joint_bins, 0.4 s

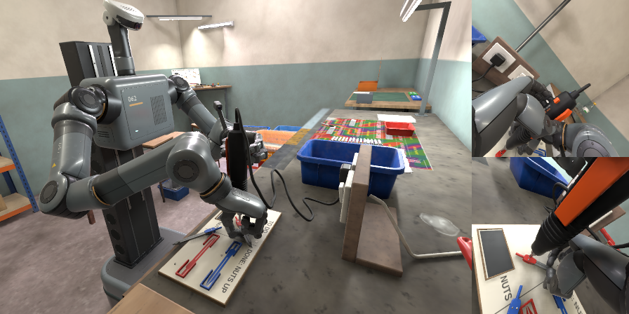R joints 29 42 -11 97 55 -78 -9, 638 -277 13, -1 -1 -100, 84 54 -2, 0, tips 18 34 108, 24 53 110, 6 45 63, -13 39 58. L joints 43 10 -51 89 -15 -26 143, 603 -231 188, 14 -99 -3, -99 -14 -1, 37, tips 17 -20 124, 26 -73 125, 6 -73 124, -13 -38 59. Torso joints 501. Base. Camera 816 -664 370, -42 83 -37, 90 43 -5

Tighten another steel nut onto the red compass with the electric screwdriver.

128 128 128 128 128 128 128 1 128 128 128 128 128 128 128 128 128 128 128 128 128 128 128 127 128 129 128 59 128 128 128 128 128 128 128 128 128 128 128 128 128 128 128 128
